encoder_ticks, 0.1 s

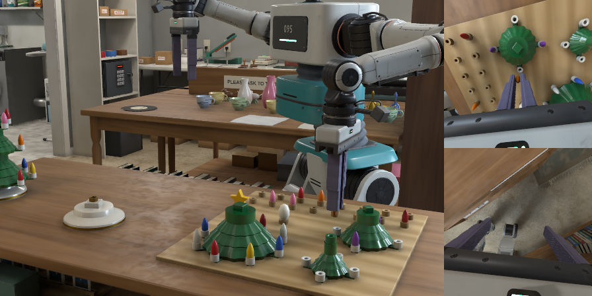R joints 114 44 -93 109 -69 97 -114, 404 -176 1032, 0 0 -100, 0 -100 0, 128. L joints 78 97 -90 103 -91 78 -48, 327 537 833, 0 -1 -100, 81 59 -1, 12. Torso joints 327. Base. Camera 955 1465 1203, -37 -90 -23, -92 38 0
3348,2545,987,3290,1264,3150,755,128,2937,3151,1022,3218,1017,2934,1504,12,327,0,0,2048

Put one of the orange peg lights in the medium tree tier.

3348,2545,987,3290,1264,3150,755,128,2929,3151,1018,3202,1011,2922,1467,8,327,0,0,2048
